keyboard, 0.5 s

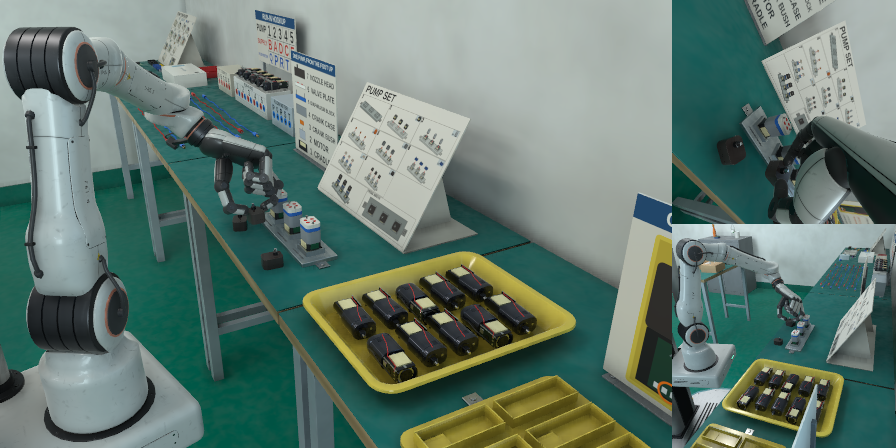R -182 521 1194, 23 86 -44, 88 0 47, 12, tips 24 42 155, 25 89 156, 9 63 89, -14 58 80, -31 59 72. Base. Camera 585, -1 42 91, 100 2 0

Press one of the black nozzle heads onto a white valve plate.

> d35 r50 w69 e2 x12 thumb 1 9 -4 index 1 -9 -4 middle 0 1 0 ring -1 3 -1
